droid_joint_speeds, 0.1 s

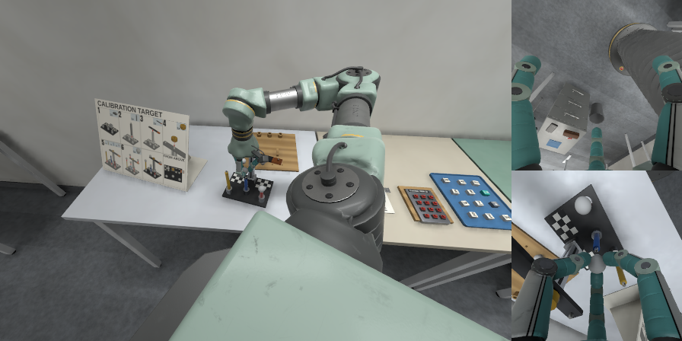R joints 67 86 -76 125 -128 100 144, 327 -431 151, 0 0 -100, 72 69 0, 18, tips 0 -17 145, 15 9 145, -15 9 145. L joints 123 56 -86 117 -111 138 -76, 360 273 430, 0 0 -100, 0 -100 0, 142, tips 0 82 147, 71 -41 147, -71 -41 147. Torso joints 414. Base. Head -59 48. Camera 65 -68 647, 34 -57 -75, -86 -52 0

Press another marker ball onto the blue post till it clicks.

[-0.01, 0.01, 0.00, 0.00, 0.00, -0.01, 0.00, 0.98, 0.000, 0.000, 0.000, 0.000, 0.000, 0.000, 0.001, 0.001, 0.010, 0.00, 0.00, 0.00, 0.00, 0.00, 0.00, 0.00, 0.00, 0.000, 0.000, 0.000, 0.000, 0.000, 0.000, 0.000, 0.000, 0.000, 0.000, 0.000, 0.000, 0.00, 0.00, 0.00]
